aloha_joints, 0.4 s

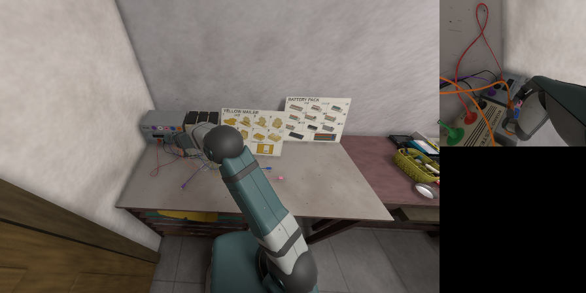R joints -40 47 86 -14 -67, 650 466 144, 81 -4 -59, 4 100 -2, 5, tips 18 32 107, 18 59 109, 6 45 63. Torso joints 626. Base. Camera 19 176 757, 68 3 -74, 4 -100 0
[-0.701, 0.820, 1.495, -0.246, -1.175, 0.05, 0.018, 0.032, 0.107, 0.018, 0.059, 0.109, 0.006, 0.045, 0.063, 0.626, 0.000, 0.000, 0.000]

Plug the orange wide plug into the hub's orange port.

[-0.664, 0.910, 1.351, -0.223, -1.219, 0.00, 0.020, 0.049, 0.097, 0.022, 0.042, 0.098, 0.006, 0.045, 0.063, 0.626, 0.000, 0.000, 0.000]
